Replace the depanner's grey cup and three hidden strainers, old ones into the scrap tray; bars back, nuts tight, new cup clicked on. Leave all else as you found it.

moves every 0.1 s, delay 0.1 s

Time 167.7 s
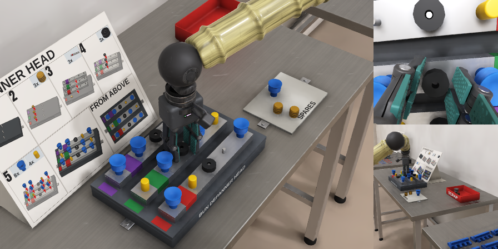C544 R502738468500600500403500475037e607652522

R500500500500554500500e503478483
R500499499500555500500e502479482
R500499499500540500500
R500499500500517500480
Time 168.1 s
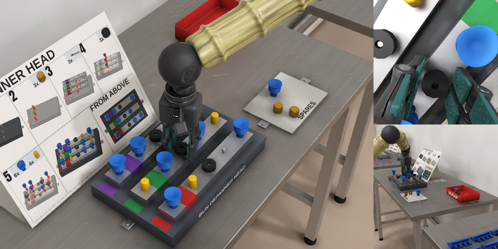C544 R502738468500600500408500540036e608643514

hold
R500500500
hold
hold
R500500499500483500500e499508508
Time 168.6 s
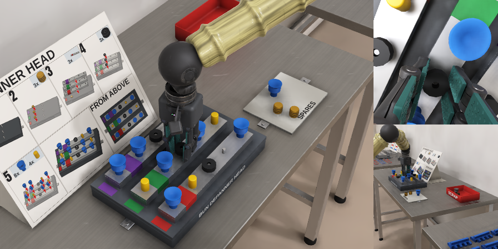C544 R502738469500600500408500540027e608643514

R500500499500460500500e499519517
R500500500500447500500
R500500500500445500500e498524519
R500500500500445500500
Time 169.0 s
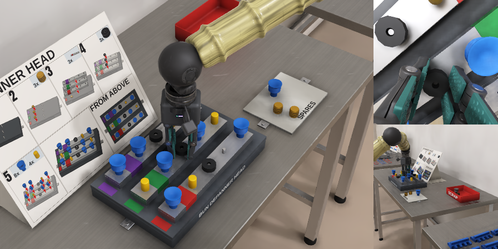C544 R502738468500600500402500482027e607651521

R500500500499445500500e498523516
R500499500500446500500e498523515
R500499500500446500500
R500499500500446500500e497519511
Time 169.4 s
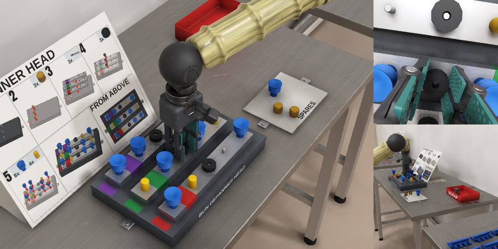C544 R502737468500600500446500416027e606660527

R500499500500446500500
R500499500500446499500e497518509
R500499500500446499500
R500499500500446500500e497516508
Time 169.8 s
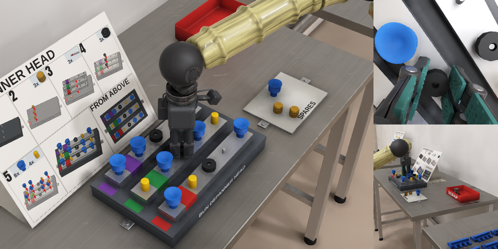C544 R502737468500600500524500403027e605668531

R500499500500447500500
R500499500500448500500e497515507
R500499500500449500500
R500498500500448500500e497514505
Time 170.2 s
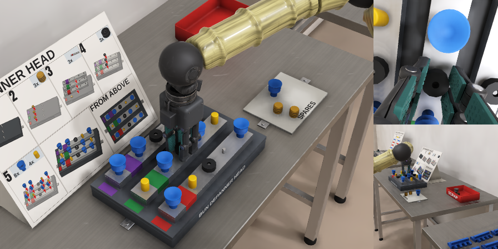C544 R502737468500600500586500448027e604674534

R500498500500448500500
R500498500500448499500e497512504
R500498500500448499500
R500498500500448500500e497513504
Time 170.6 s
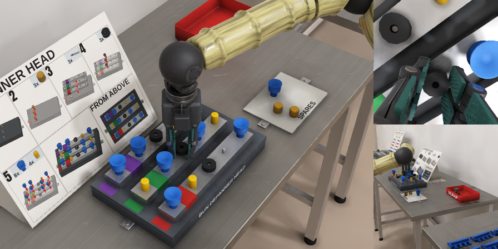C544 R502737468500600500594500533027e603679536

R500498500500448500500
R500498500500449499500e496512503
R500498500500449500500
R500498500500448500500e497511503
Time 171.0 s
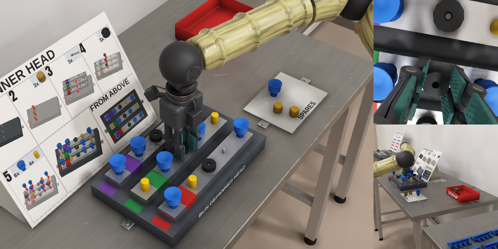C544 R502737468500600500553500585027e602684537

R500498500501452499500
R500500500500470499500
R500500500500489500500
hold
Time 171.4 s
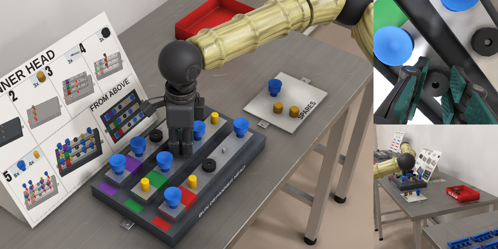C544 R502737468500600500500500600027e601686538

hold
R500490500e499499499
R501480501
R504470507500504500500
